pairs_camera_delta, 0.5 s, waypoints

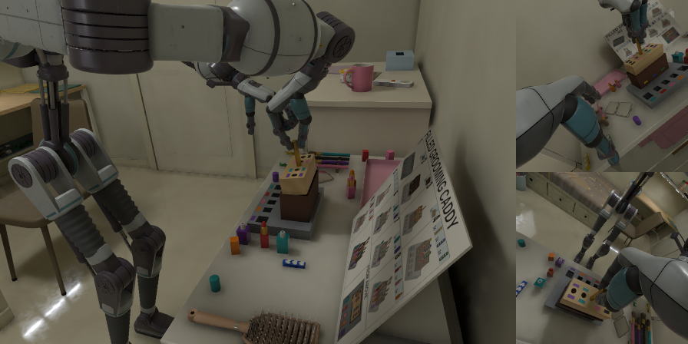R 89 -73 865, 23 89 39, -89 3 45, 0, tips 21 43 153, 24 70 155, 9 56 79. L 36 -145 1146, 27 91 32, -84 5 54, 119, tips 22 14 152, 30 -130 154, 6 -130 154. Base. Camera 528, -7 -90 -44

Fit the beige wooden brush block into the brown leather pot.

R: position x=+13 y=+13 z=+4 rotation rx=+2.2 ry=-2.8 rz=+5.5 thumb thumb_x=+5 thumb_y=+17 thumb_z=-5 index index_x=+3 index_y=-17 index_z=-6 middle middle_x=+0 middle_y=+0 middle_z=+0 | L: position x=+0 y=+0 z=-1 rotation rx=+0.0 ry=-0.5 rz=-0.2 | base forward=+1 left=+1 turn_left=+0.0
